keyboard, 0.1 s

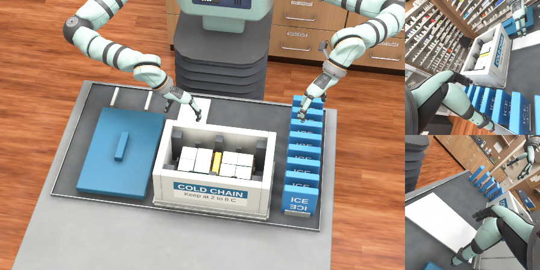R -59 1503 1356, -1 100 0, 97 1 -25, 81, tips 12 -10 103, 18 89 104, 3 89 105. L 301 1363 1249, 0 100 -4, 72 3 69, 81, tips 13 11 103, 17 -88 105, 3 -89 106. Base. Camera 1579, 0 76 65, 100 0 0

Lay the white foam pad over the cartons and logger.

R> d4 f9 q1 x1 L> d15 w7 q3 x1
